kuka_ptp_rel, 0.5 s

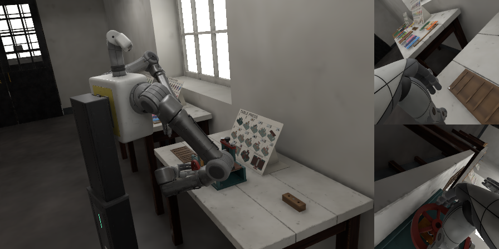R joints 26 35 -114 108 -63 -87 18, 345 -93 59, 94 -31 -16, 26 93 -26, 98, tips 9 -8 133, 26 104 136, 7 107 135, -11 106 132. L joints 97 47 -128 123 -122 76 -16, 453 279 162, 0 0 -100, -51 -86 0, 38, tips 14 -24 134, 25 -78 136, 6 -78 136, -11 -78 131. Torso joints 852. Base. Camera -517 -1253 794, 56 77 -31, 78 -61 -11

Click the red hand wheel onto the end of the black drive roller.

R: PTP_REL {A1 0.59, A2 -0.57, A3 -0.57, A4 0.12, A5 0.58, A6 -0.74, A7 -0.11}
R: GRIP(82.8)
R: SET_thumb({thumb_x 0.0, thumb_y 1.3, thumb_z -0.9})
L: PTP_REL {A1 -0.01, A2 0.03, A3 -0.02, A4 0.09, A5 -0.07, A6 0.03, A7 0.09}
L: GRIP(38.0)
